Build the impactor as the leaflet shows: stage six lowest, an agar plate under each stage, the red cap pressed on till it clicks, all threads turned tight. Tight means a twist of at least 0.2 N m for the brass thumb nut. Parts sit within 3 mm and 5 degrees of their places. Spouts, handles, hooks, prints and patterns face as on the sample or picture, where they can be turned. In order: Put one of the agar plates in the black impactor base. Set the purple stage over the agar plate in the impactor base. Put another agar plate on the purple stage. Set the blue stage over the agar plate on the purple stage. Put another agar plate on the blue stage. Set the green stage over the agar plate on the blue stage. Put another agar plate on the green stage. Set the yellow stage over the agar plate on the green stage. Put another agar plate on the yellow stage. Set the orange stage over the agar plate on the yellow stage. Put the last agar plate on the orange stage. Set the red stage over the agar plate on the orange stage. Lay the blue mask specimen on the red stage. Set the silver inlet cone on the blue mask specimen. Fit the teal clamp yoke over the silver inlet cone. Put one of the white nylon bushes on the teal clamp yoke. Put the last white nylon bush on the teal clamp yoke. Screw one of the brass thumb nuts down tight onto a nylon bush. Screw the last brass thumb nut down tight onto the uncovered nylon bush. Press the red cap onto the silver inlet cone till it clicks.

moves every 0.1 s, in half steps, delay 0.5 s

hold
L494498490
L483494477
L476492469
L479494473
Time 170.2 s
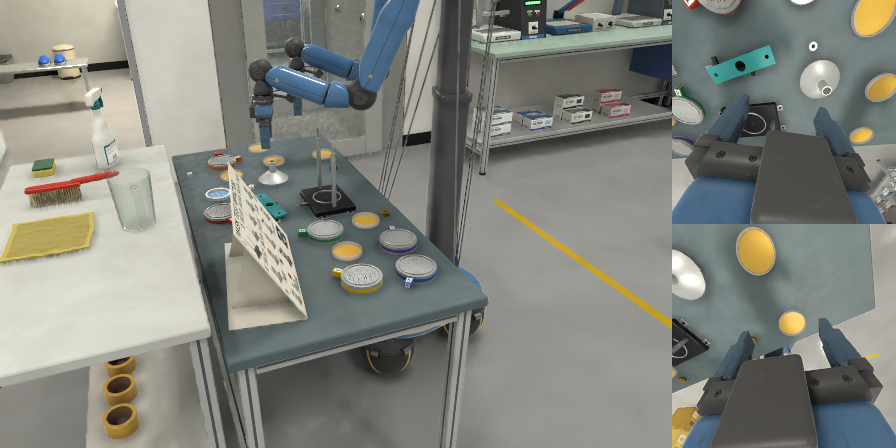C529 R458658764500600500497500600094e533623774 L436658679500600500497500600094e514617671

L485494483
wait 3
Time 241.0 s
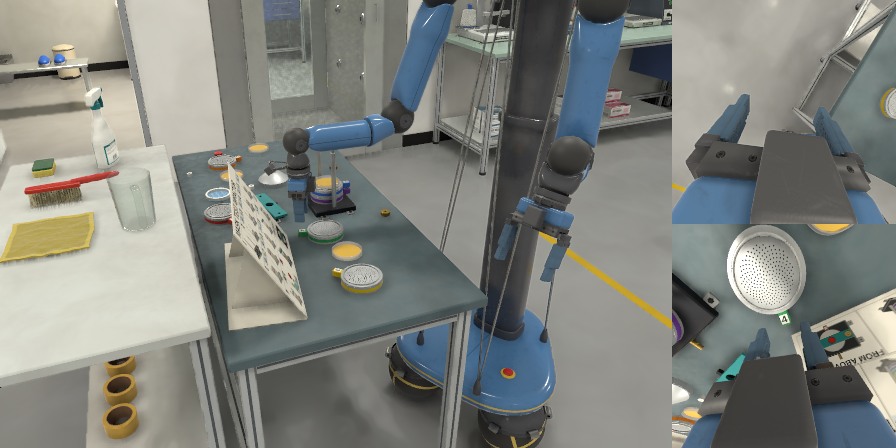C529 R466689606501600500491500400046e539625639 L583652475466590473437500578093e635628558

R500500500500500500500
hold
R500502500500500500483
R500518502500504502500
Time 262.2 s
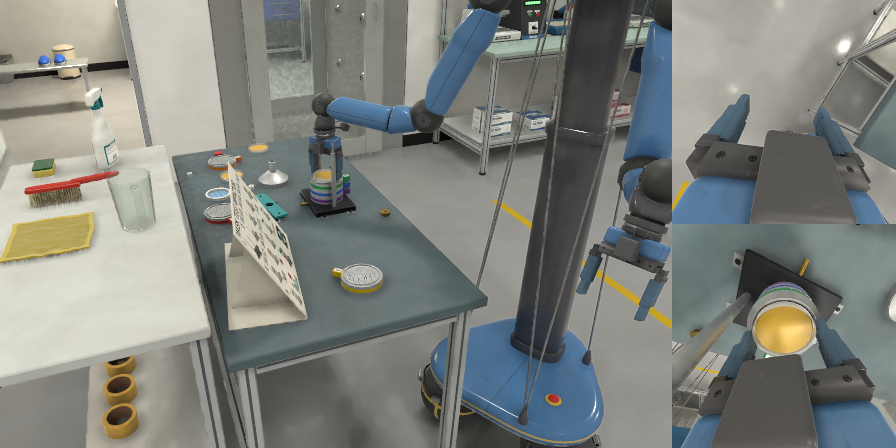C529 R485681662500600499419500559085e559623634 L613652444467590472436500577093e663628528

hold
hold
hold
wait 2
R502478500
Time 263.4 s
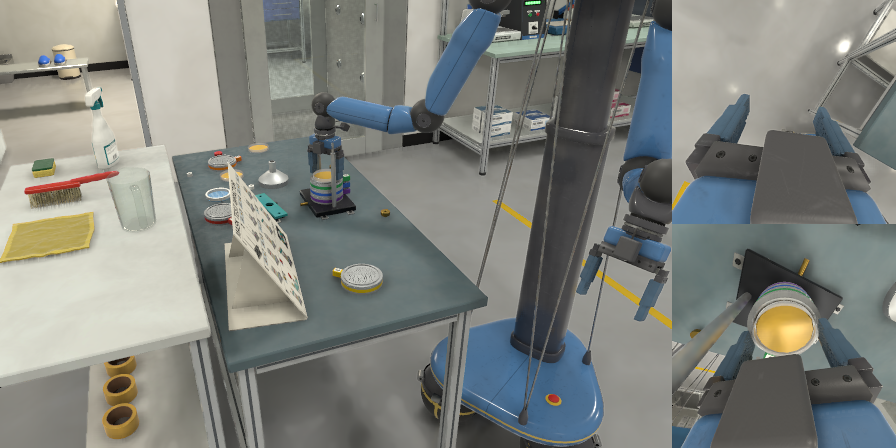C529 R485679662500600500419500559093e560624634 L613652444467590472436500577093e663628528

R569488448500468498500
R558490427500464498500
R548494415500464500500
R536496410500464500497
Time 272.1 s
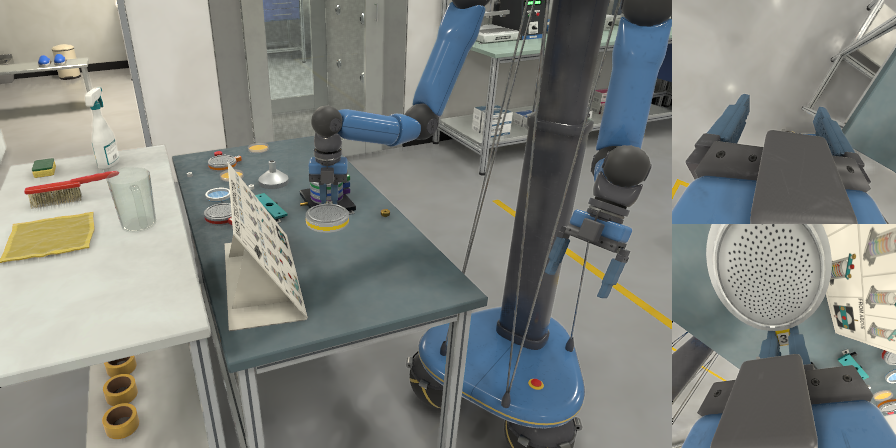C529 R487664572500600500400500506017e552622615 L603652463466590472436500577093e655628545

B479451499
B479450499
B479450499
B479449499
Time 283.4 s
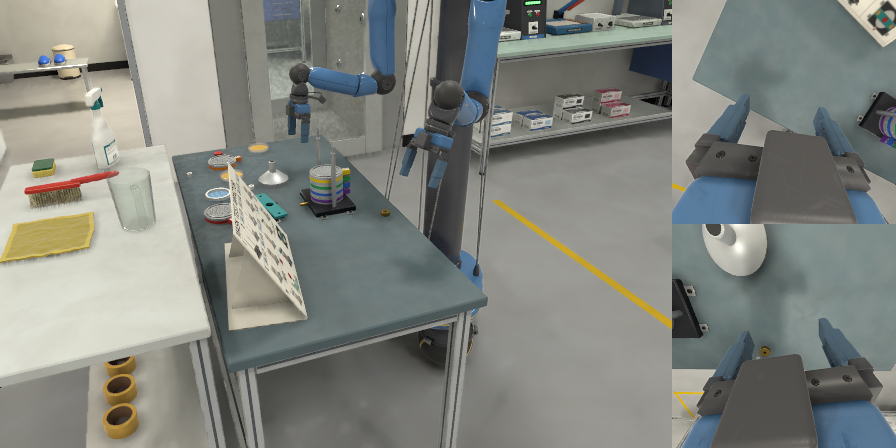C529 R456675737492599494450501587094e538630761 L547652582466590473437500578093e599628665

R430516580500494504500
R430518580500494504500
R432522580498494504500
R432526578498492504500
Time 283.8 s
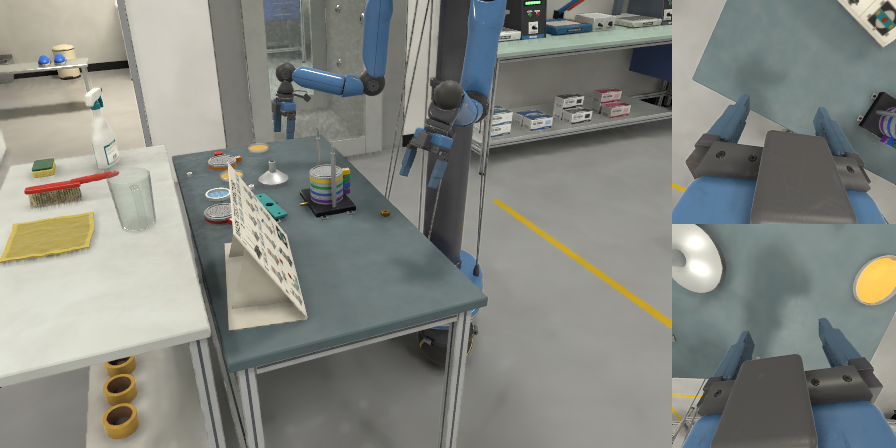C529 R441678754489599493446501584094e528631759 L547652582466590473437500578093e599628665

R437532569498492504500
R447536561498494504500
R464536542500496504500
R479530521500496504500
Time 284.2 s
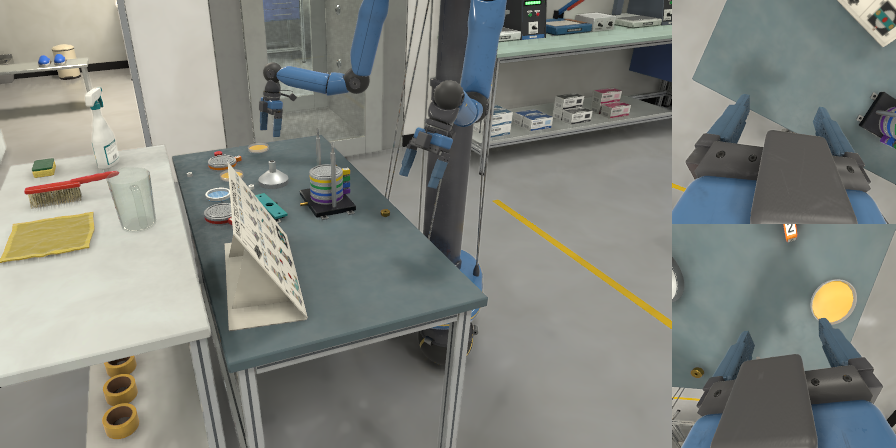C529 R426682772488599490442501582094e514629762 L547652582466590473437500578093e599628665

R492516506
R498504500
hold
hold
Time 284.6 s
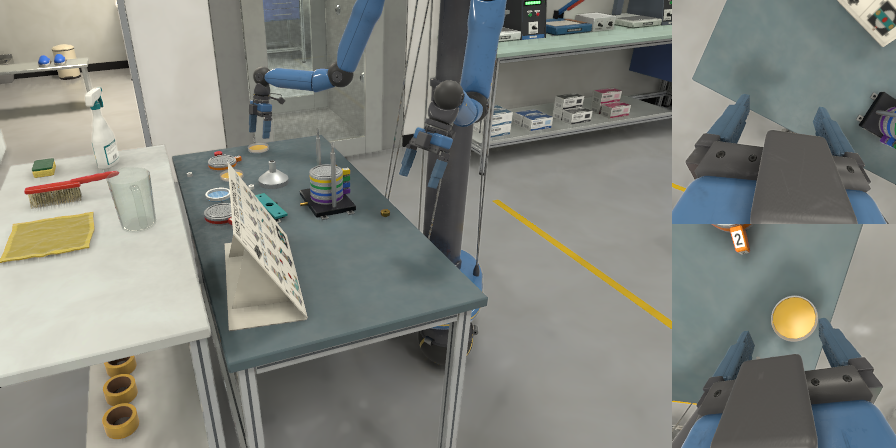C529 R413689786486598488438501578094e499624769 L546652582466590473437500578093e599628665

R498516500
R498534500500498500500
R498538498
R498532500
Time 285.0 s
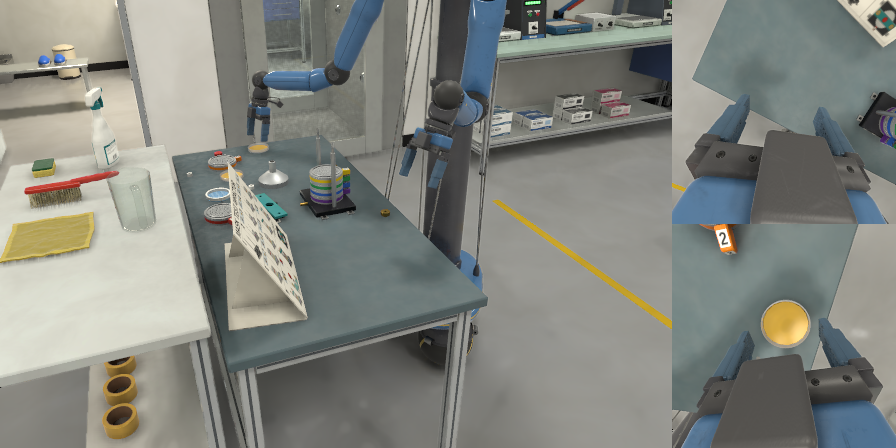C529 R412693788485598488437500578094e496623771 L547652582466590473437500578093e599628665

R500526500
R502520500
R500510500
hold
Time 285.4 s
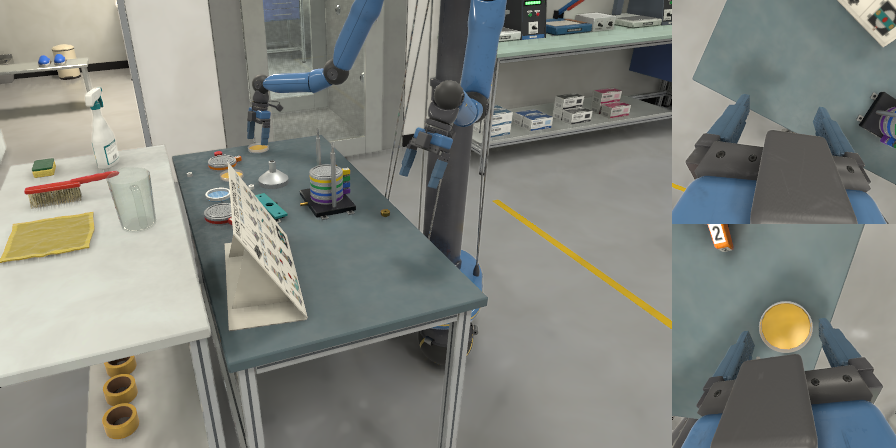C529 R412697788485598487436500577094e495623771 L547652582466590473437500578093e599628665

R500500500
R502500500500500500497
hold
hold
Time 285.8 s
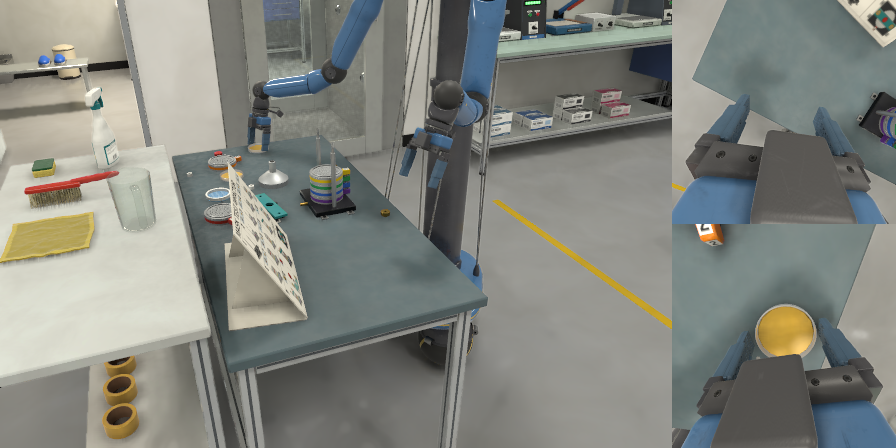C529 R411703788485598487436500577094e493622771 L546652582466590473437500578093e599628665

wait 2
R500500500500500500497
hold
R500500500500500500497
hold
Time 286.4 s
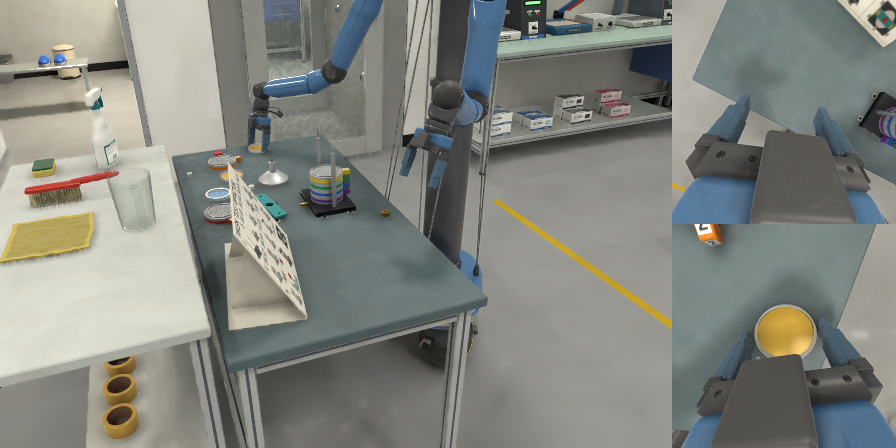C529 R411703788485598488436500577093e493622771 L546652582466590473437500578093e599628665

R500500500500500500497
hold
hold
R500500500500500500496
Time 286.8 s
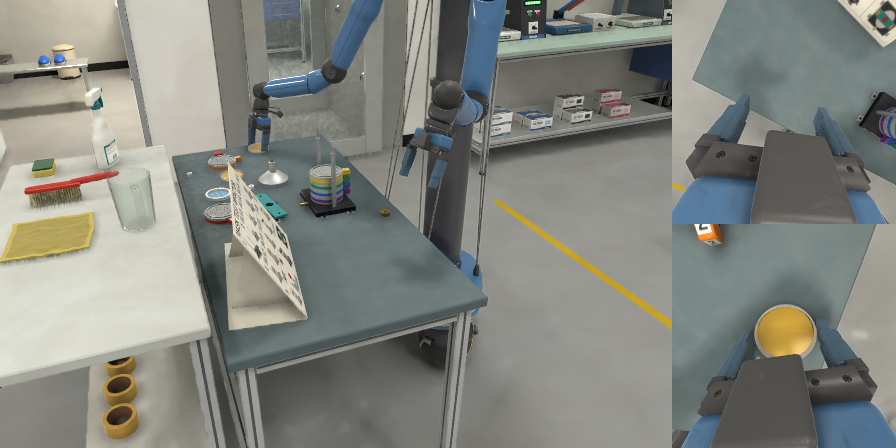C529 R411703788485598488436500577088e493622771 L546652582466590473437500578093e599628665

R500500500500500500508
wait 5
R502472500
R506448494500498500500
R526442469500494500500
R549448441498492500500
R564458427498492500500
R568466420500494500500
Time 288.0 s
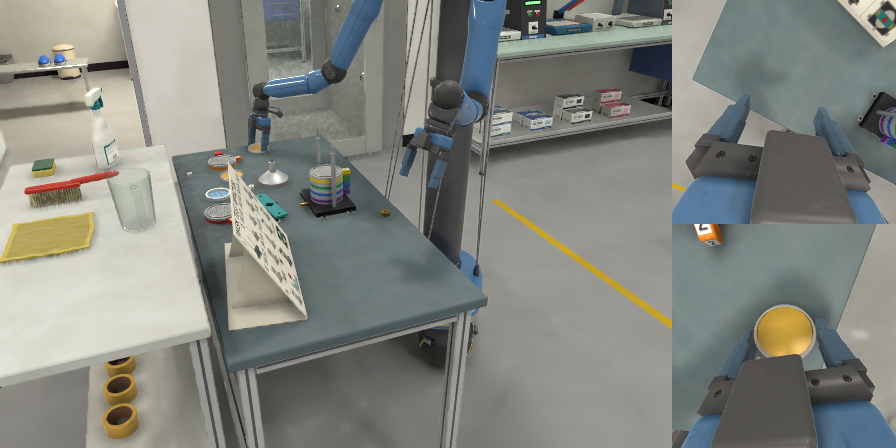C529 R412702788485598487436500577085e493622771 L546652582466590473437500578093e599628665

R568472418500496500500
R568474418498496498500
R570476418498494498500
R570476416
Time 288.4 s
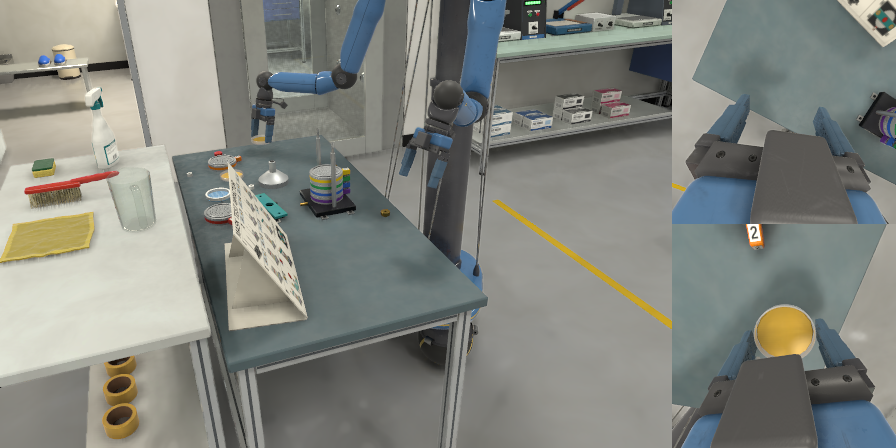C529 R419690779485598487433500574085e503626767 L546652582466590473437500578093e599628665

R570476416498496500500
R570476418498496500500
R572478420500496500500
R572478418500496498500
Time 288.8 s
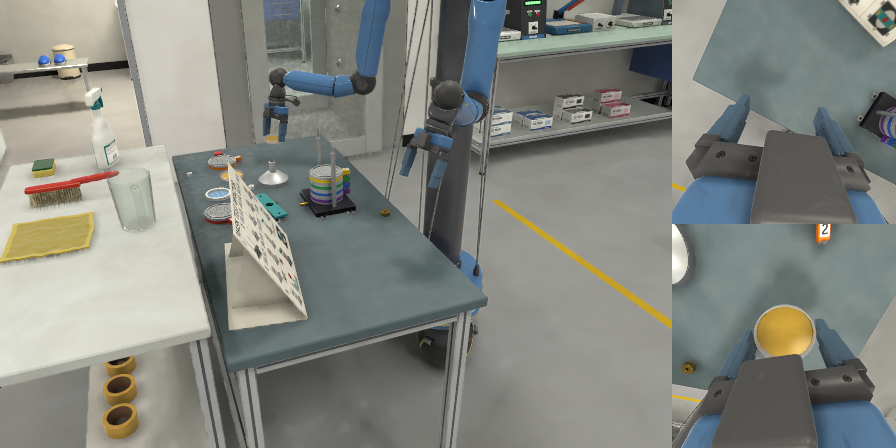C529 R434684762485598487431500572085e520630761 L547652582466590473437500578093e599628665

R570480418498496498500
R570480418498496500500
R570480418498496500500
R572480418498496498500
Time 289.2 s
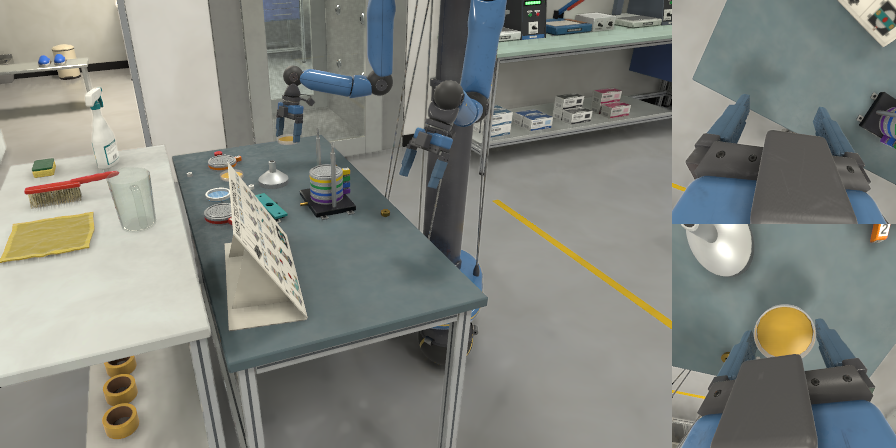C529 R449679744485598486429499570085e535631759 L547652582466590473437500578093e599628665

R572480418498496498500
R570480418498496500500
R570482416498496498500
R568484414498496498500
